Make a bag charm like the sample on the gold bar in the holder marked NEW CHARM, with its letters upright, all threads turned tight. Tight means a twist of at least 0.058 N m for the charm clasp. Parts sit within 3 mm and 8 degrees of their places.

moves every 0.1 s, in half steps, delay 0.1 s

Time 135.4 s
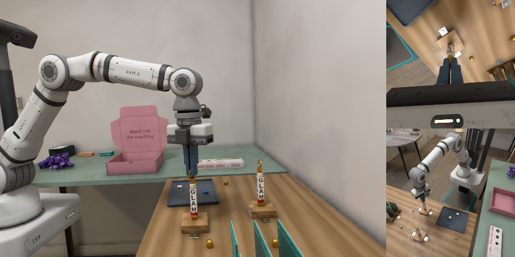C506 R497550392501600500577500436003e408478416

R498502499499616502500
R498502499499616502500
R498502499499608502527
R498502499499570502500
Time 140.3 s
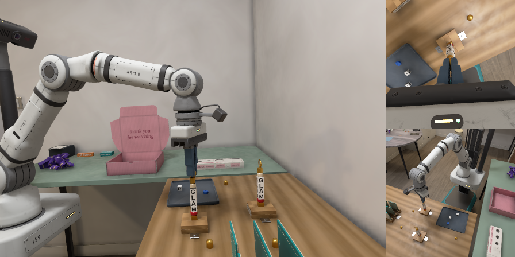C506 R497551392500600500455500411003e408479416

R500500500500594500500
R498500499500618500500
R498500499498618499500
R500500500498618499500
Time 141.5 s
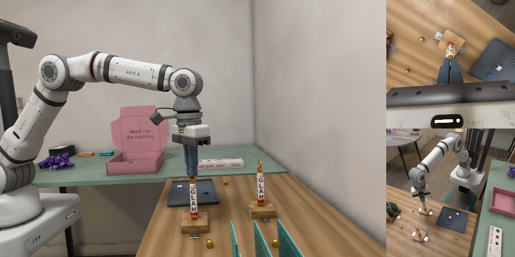C506 R497551392500600500463500593003e408478416

R498500499500618500500
R498500499500620500500
R498500499499620502500
R500500500499620502500
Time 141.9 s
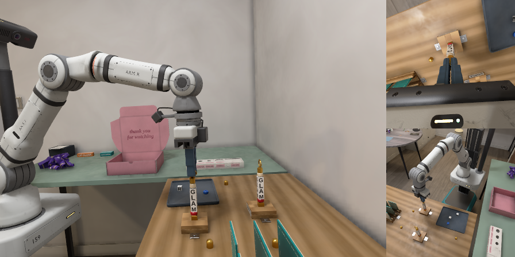C506 R497551392501600500545500590003e408478416

R499500502499618502500
R499500502500618500500
R500500500500620500500
R500500500500620500500
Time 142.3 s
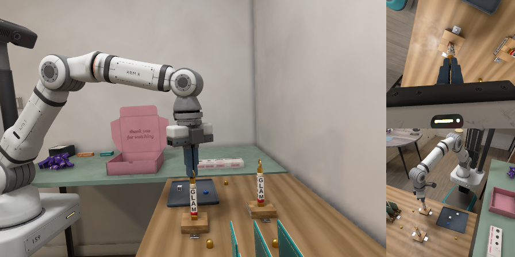C506 R497551392500600500596500527003e408479416

R500500500500618500500
R498500499500618500500
R498500499498620499500
R500500500498620499500
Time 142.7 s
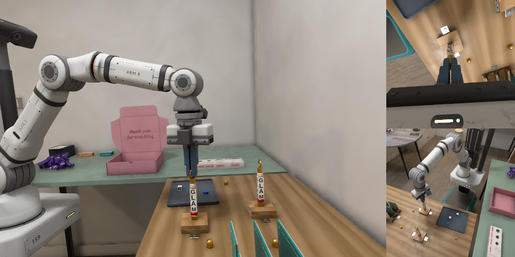C506 R497551392500600500585500447003e408478416

R500500500497620501500
R500500500500618500500
R498500499500610500527
R498500499500572500500
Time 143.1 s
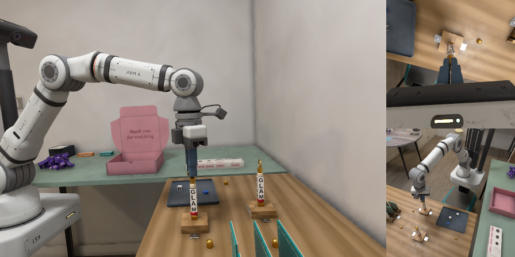C506 R497551392500600500517500401003e408478416

R500500500500530500500
hold
hold
hold
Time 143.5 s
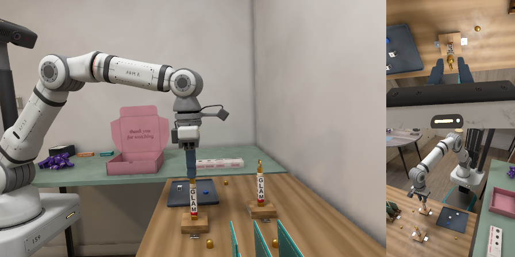C506 R497551392500600500495500400030e408479416

R500498500500492500500
R500498500500454500500
R500500500500412500500
R499500502500386500500
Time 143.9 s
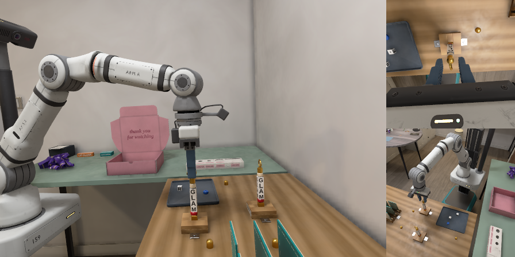C506 R497551392500600500515500401030e408479416

R499500502500382500500
R500498500500380500500
R500500500500380500500
R500500500500380500500
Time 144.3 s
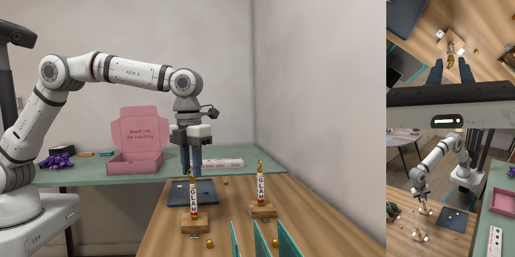C506 R497551392500600500584500445030e408478416

R498500499502382501500
R498498499502382501500
R500500500500382500500
R500498500500380500500
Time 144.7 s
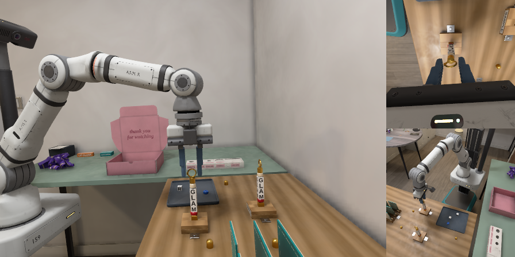C506 R497551392500600500597500525030e408478416

R500500500500380500500
R500500500500382500500
R500500500500382500500
R499498502502380501500
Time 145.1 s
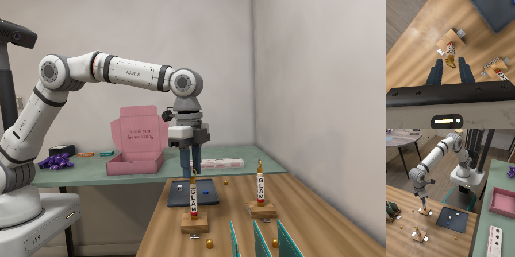C506 R497551392500600500546500589030e408478416

R498500499502380501500
R500500500500382500500
R500498500500382500500
R500498500500380500500
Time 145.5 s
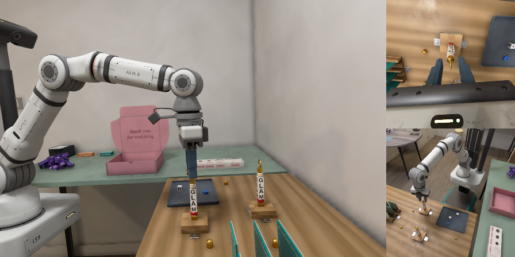C506 R497551392500600500465500594030e408479416

R500500500500380500500
R500500500500382500500
R500500500500382500500
R500500500500380500500
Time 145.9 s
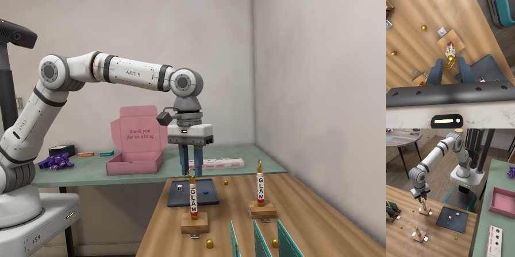C506 R497551392500600500407500537030e408479416

R498500499500380500500
R499498502500382500500
R500498500502382501500
R500500500502380501500
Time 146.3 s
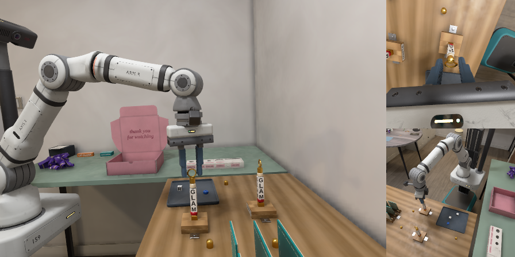C506 R497551392500600500410500456030e408479416

R498500499500388500500
R500500500500428500500
R500498500500470500500
hold
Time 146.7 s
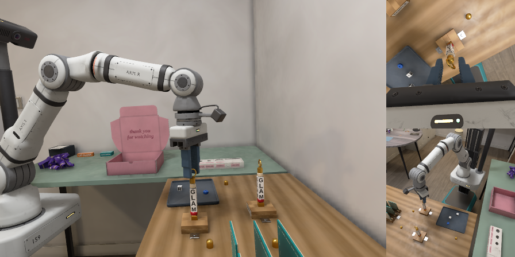C506 R497551392500600500454500411030e408479416

R500500500500500500470
hold
R500500500
hold
